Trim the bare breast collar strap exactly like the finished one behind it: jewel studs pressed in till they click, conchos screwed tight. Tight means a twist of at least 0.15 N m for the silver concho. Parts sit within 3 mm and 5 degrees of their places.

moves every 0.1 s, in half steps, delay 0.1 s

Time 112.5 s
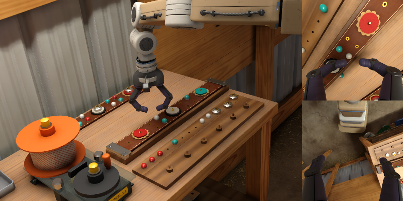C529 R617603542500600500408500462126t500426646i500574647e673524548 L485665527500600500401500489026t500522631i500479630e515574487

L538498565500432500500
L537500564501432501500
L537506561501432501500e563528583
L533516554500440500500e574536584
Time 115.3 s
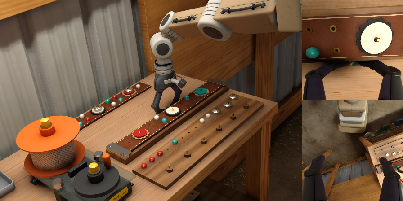C529 R617603542500600500408500462126t500426646i500574647e673523548 L495679547500600499432499427027t500522630i500479630e536591510

Lt500494500i500505500
hold
hold
Lt500497500i500505500
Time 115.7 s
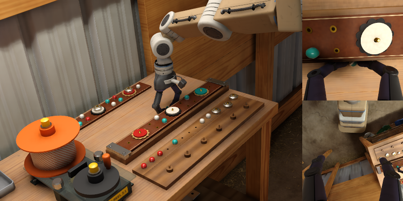C529 R617603542500600500408500462126t500426646i500574647e673523548 L495679547500600499432499427017t500517630i500483630e536591510

Li500505500
Lt500498500
Lt500501500i500501500
Lt500499498i500503498
Lt500498498i500505497
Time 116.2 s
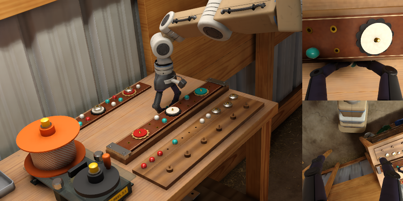C529 R617603542500600500408500462126t500426646i500574647e673523548 L495679547500600499432499427014t500516630i500486631e536591510

hold
Lt500497499i500504499
Lt500498500i500502500
hold
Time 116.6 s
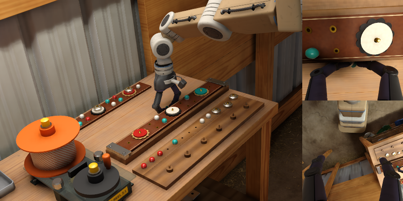C529 R617603542500600500408500462126t500426646i500574647e673523548 L495680547500600499432499427012t500516629i500487630e536591510

hold
L504492496
L504486496
L503480497
L503474497
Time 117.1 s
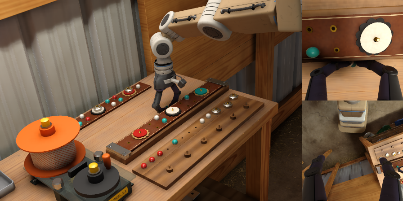C529 R617603542500600500408500462126t500426646i500574647e673523548 L495678548500600499432499427013t500516630i500486630e536590510

L504470496
L507466496
L509464495
L509462492
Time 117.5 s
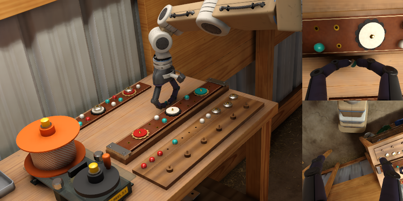C529 R617603542500600500408500462126t500426646i500574647e673523548 L495673548500600500432499427013t500516630i500486630e534586510

L512464489
L513466488e477472483
L512476489e479480484
Le490492492
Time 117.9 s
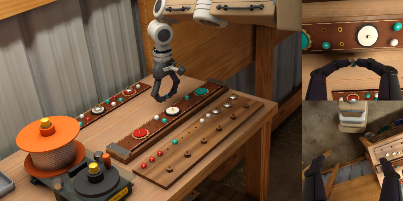C529 R617603542500600500408500462126t500426646i500574647e673524548 L495667547499600500432499427013t500516630i500486630e530580507

hold
hold
hold
hold
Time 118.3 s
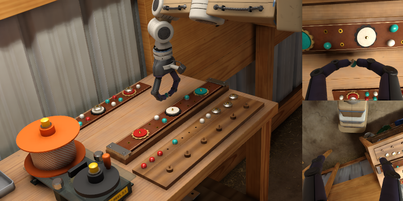C529 R617603542500600500408500462126t500426646i500574647e673524548 L495667547500600499432499427013t500516630i500486630e530580507

hold
L507498493
hold
hold
hold
